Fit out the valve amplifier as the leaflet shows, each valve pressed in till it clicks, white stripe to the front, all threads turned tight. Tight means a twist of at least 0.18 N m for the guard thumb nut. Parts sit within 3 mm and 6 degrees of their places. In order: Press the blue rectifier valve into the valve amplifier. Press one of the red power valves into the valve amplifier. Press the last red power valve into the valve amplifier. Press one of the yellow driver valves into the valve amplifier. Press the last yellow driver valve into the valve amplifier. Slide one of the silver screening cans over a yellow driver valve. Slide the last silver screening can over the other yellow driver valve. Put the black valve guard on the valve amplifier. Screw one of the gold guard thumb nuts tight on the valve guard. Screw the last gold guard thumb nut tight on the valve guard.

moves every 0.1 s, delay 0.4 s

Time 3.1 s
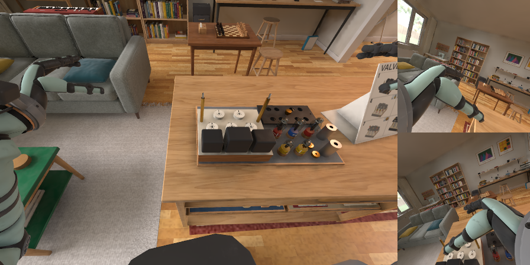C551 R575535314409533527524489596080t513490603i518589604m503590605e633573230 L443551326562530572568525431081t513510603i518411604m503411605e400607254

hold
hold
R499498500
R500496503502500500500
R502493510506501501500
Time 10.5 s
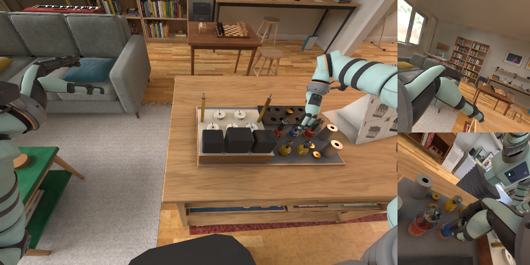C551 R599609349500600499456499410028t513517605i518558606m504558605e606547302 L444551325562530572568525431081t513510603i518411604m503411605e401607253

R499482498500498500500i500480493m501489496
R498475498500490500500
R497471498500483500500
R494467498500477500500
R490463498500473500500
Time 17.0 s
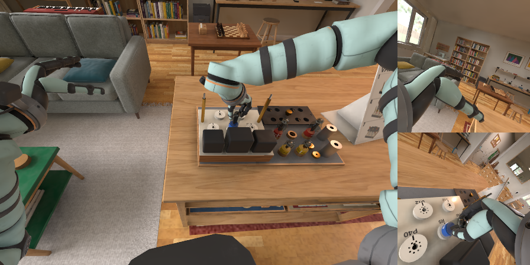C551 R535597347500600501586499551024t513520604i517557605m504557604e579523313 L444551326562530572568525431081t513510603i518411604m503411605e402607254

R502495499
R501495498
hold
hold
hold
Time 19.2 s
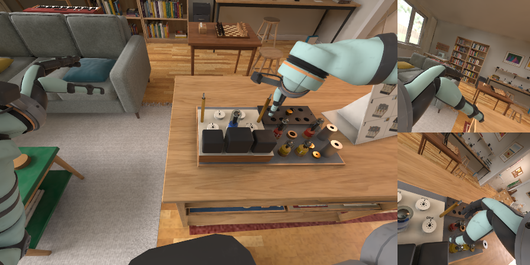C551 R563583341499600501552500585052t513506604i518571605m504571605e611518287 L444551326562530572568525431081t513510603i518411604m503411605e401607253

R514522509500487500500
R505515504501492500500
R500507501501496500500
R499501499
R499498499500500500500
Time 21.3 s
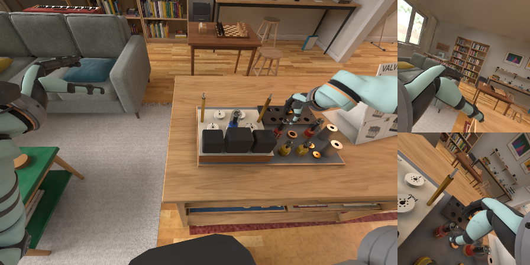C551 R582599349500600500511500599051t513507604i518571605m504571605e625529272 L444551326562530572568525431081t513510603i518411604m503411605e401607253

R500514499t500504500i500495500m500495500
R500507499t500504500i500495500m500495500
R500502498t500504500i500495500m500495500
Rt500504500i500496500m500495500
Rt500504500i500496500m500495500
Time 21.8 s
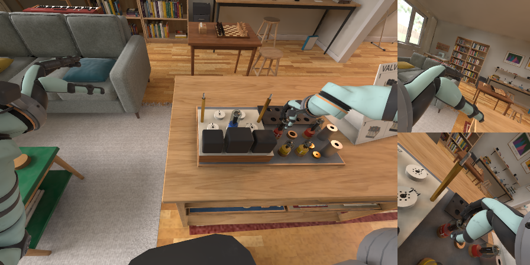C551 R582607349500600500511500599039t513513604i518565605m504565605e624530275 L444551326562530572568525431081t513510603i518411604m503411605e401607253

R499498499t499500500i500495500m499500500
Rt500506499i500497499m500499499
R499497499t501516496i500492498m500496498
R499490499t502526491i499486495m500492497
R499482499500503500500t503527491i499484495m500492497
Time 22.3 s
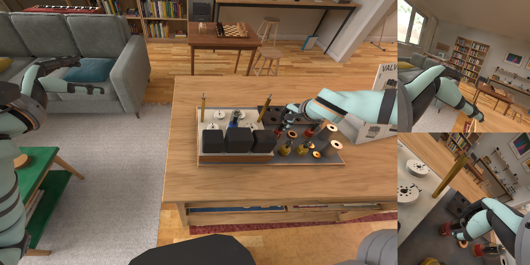C551 R582610349500600500511500599028t513517605i518559605m504558605e623530276 L444551326562530572568525431081t513510603i518411604m503411605e401607253

R497476497500510500500i499483494m500490497
R494473495500518500500i500482494
R488471493500525500500
R483470491500529500500
R479471490500529499500e481485524
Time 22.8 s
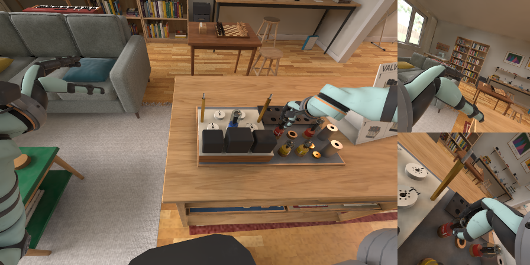C551 R582606349500600500513500599025t513520604i517558605m503558605e624530275 L444551326562530572568525431081t513510603i518411604m503411605e401607253

R477472490500530499500e474480528
R475473490500530499500
R474475490500530500500
R473476491500530500500
R471477492500530500500
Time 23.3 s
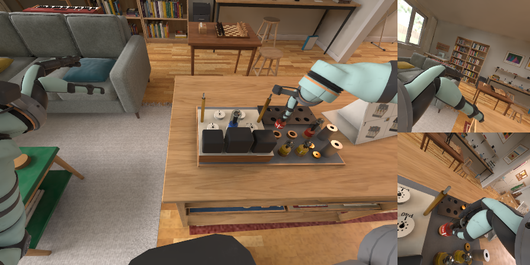C551 R575591346499600500555500583024t513520604i518557605m503557605e619525281 L444551326562530572568525431081t513510603i518411604m503411605e401607254

R470479494500530499500
R469480495499530499500
R468482495500530500500
R468484496500529500500
R468486498500529500500
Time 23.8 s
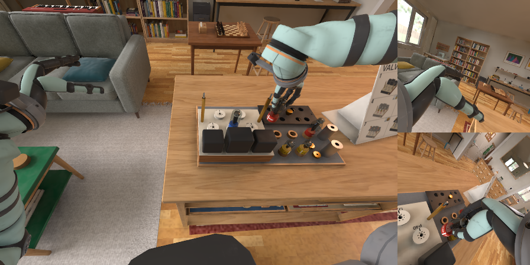C551 R561578341499600501592500540024t513520604i519557605m503557605e602514295 L444551325562530572568525431081t513510603i518411604m503411605e401607254

R467489500500529500500
R466493501500529501500e460499511
R466497503500529501500e458501510
R467503505501530500500e461509511
R469510506501530500500e467518513
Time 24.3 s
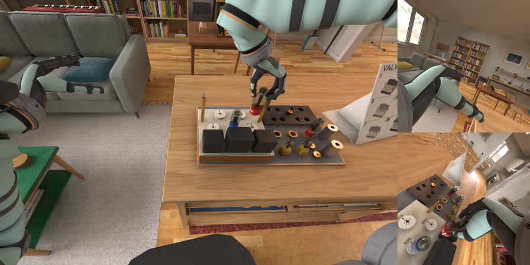C551 R544569339501600500599499484024t513520604i519557605m503557605e580509304 L444551325562530572568525431081t513510603i518411604m503411605e401607253

R474517506500529500500e478527514
R480524506501529501500e487533516
R487529505501528501500
R492530503501527501500
R497525501500523501500
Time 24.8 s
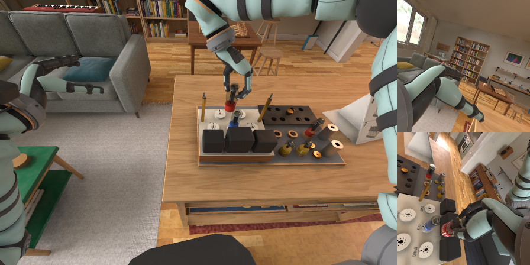C551 R525570341501600500574499433024t513520604i519557605m503557605e560513310 L444551325562530572568524431081t513510603i518411604m503411605e402607253

R500519500500517501500
R501515499501510500500t502523493i498485495m501491497
R501512498501504500500t502518495i498489497m501493498
R500507498
hold
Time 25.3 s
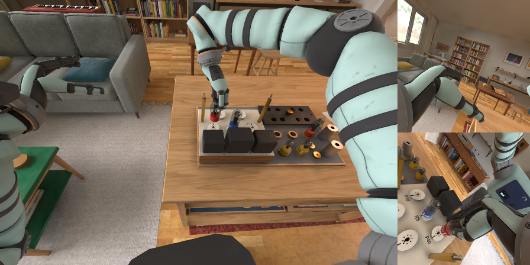C551 R517585344501600499532499405024t513520604i519557605m503557605e559530317 L444551325562530572568524431081t513510603i518411604m503411605e402607253

Rt501518495
hold
Rt501519494i500487496
hold
Rt501520494i500486496m501492497
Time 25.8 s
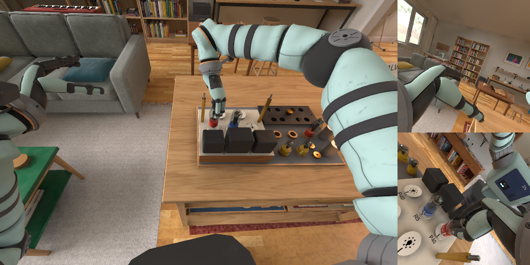C551 R517591344501600500523500403025t514520604i517557605m503557605e561536318 L444551325562530572568525431081t513510603i518411604m503411605e402607253

Rt501521494
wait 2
R502499498t501522493i499485495
Rt501523493m500491497
hold
R501498499t501524492
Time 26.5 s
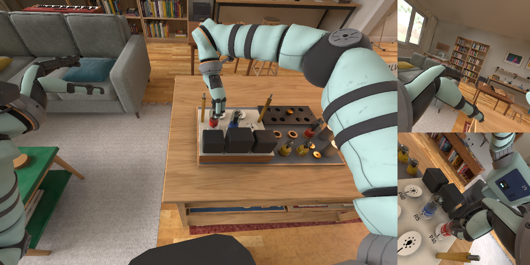C551 R517591344500600500523500403025t514520604i517557605m504557605e561536318 L444551325562530572568525431081t513510603i518411604m503411605e402607253

Ri500484495
Rt502525492
R501500498500499500500m501490496
R501502498500497500500t502526491i500483494
R500504498500496500500
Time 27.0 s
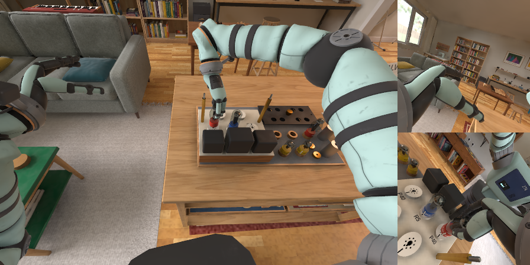C551 R518591344500600500523500403025t513520604i517557605m503557605e561536318 L444551325562530572568525431081t513510603i518411604m503411605e402607253

R500504498
R500504498
R501503499
R501502499
Rt502519495i499488497m500493497
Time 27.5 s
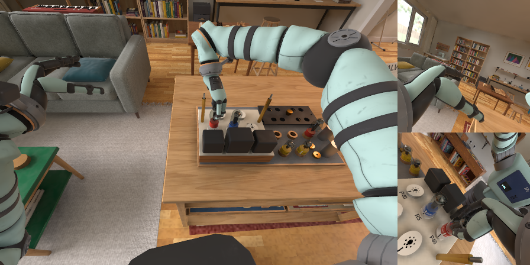C551 R518593344501600500526500404024t513520604i518556605m504557605e560536318 L444551325562530572568525431081t513510603i518411604m503411605e402607253

Rt501518495i499489497
hold
hold
hold
R501502498
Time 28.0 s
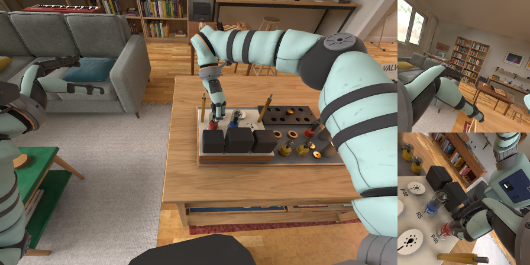C551 R517595344501600500527500404024t513520604i518556605m503557605e560537318 L444551325562530572568525431081t513510603i518411604m503411605e402607253

R501505498
R501506498
R500508498t502520494i499487496
R500511499t502523493i499486495m501492497
R501513500t502526492i499485495
Rt502528491i499485495
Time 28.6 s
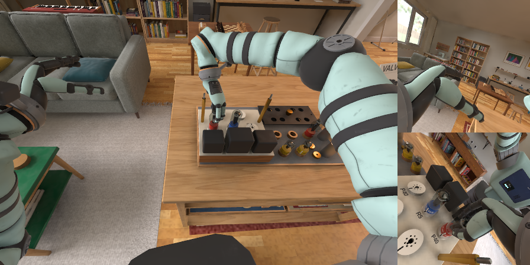C551 R518596344501600500527500404025t513519604i518557605m503557605e560538318 L444551325562530572568525431081t513510603i518411604m503411605e402607253

Rm500492498
R500507499
R500503499
R500499499
R500496499
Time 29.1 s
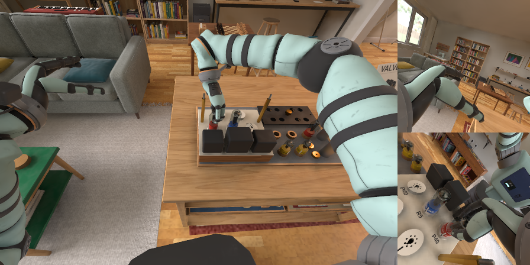C551 R517597345500600501526501404025t514518604i518556604m504556604e560539320 L444551326562530572568525431081t513510603i518411604m503411605e401607254

R500496498
hold
hold
hold
hold
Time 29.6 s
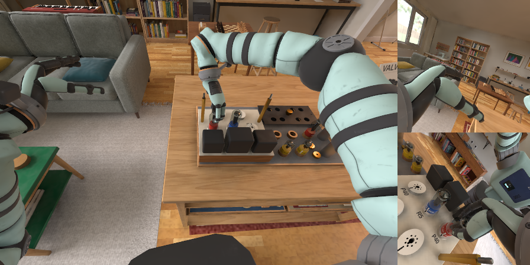C551 R518596344501600500527500404024t514519604i518557605m503557605e560538318 L444551326562530572568524431081t513510603i518411604m503411605e401607253

R500498498t501514497i500491498m500495499
Rt500501500i500499500m500499500
R500490498t500499500i500501500m500501500
R500480498t500499500i500502500m500502500
R501474498t500498500i500503500m500503500
R505473497500501500500t500496500i500505500m500505500
R517480494500504500500t499491500i500510500m500510500
R530489492500507500500t499490500i500511500m501512500
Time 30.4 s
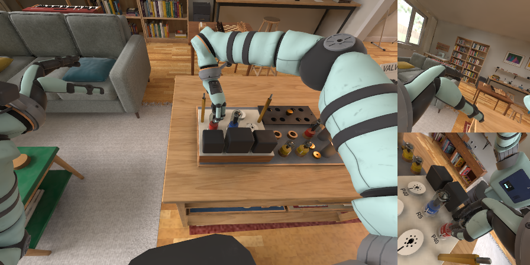C551 R518594344501600500527500404026t514518605i518557605m503557605e560537318 L444551325562530572568525431081t513510603i518411604m503411605e401607253

R542496491500508500500i500509500
R549499491500509500500
R551501492499511500500
R551503493499511500500
R551504495499510500500
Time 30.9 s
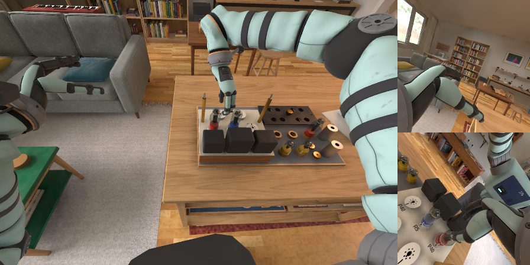C551 R525584342500600500521500402043t513511605i518567605m503567605e569530316 L444551325562530572568524431081t513510603i518411604m503411605e402607253

R551504498500510500500
R551505499500510499500
R550505500500510499500
R550505502500510499500
R549506504500510499500
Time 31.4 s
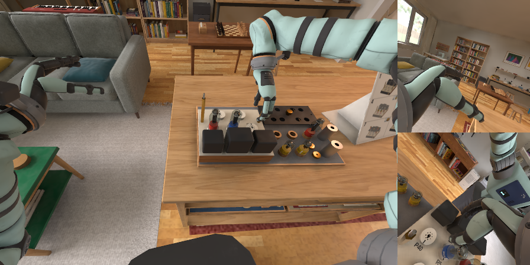C551 R552585339500600500502500400052t513507605i518571605m504571605e593530308 L444551325562530572568525431081t513510603i518411604m503411605e401607253

R549507506500511500500
R549508507500510500500
R548508508500510499500
R546509510500510499500
R544510512500510499500
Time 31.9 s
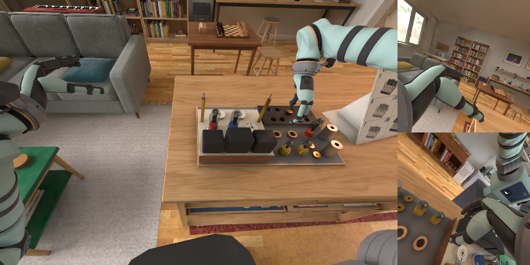C551 R580589341500600500482500402052t513507605i518571605m504571605e607531299 L444551325562530572568525431081t513510603i518411604m503411605e401607253

R540511512501509499500
R529511510501506499500
R516509506501504499500
R506505503
hold
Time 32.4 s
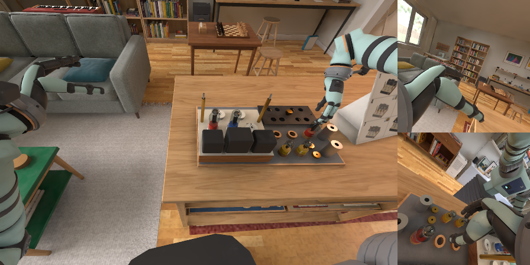C551 R606594346499600499463499407052t513507605i518571605m504571605e607536300 L444551326562530572568525431081t513510603i518411604m503411605e401607253

hold
hold
hold
hold
hold
